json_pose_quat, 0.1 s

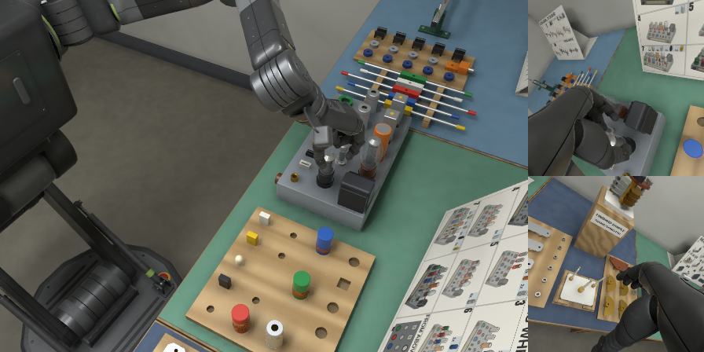R 444 -353 247, 0 0 -100, 98 -19 0, 96, tips 15 -12 123, 21 106 124, 4 106 125, -13 107 122, -28 104 102. L 568 290 169, 0 0 -100, -57 -82 0, 24, tips 15 -20 125, 15 -74 126, 6 -44 74, -10 -40 66, -21 -39 59. Base. Camera 773 -259 807, -35 54 -77, 84 54 -1
{"right": {"position": [0.444, -0.353, 0.247], "rotation": [0.001, -0.773, -0.634, -0.001], "gripper": 0.096, "thumb": [0.015, -0.012, 0.123], "index": [0.021, 0.106, 0.124], "middle": [0.004, 0.106, 0.125], "ring": [-0.013, 0.107, 0.122], "little": [-0.028, 0.104, 0.102]}, "left": {"position": [0.568, 0.290, 0.169], "rotation": [0.002, -0.955, 0.298, -0.002], "gripper": 0.024, "thumb": [0.015, -0.020, 0.125], "index": [0.015, -0.074, 0.126], "middle": [0.006, -0.044, 0.074], "ring": [-0.010, -0.040, 0.066], "little": [-0.021, -0.039, 0.059]}, "base": [0.000, 0.000, 0.000]}

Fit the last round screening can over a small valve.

{"left": {"position": [0.578, 0.241, 0.170], "rotation": [0.002, -0.953, 0.301, -0.001], "ring": [-0.010, -0.040, 0.065], "little": [-0.022, -0.039, 0.058]}}
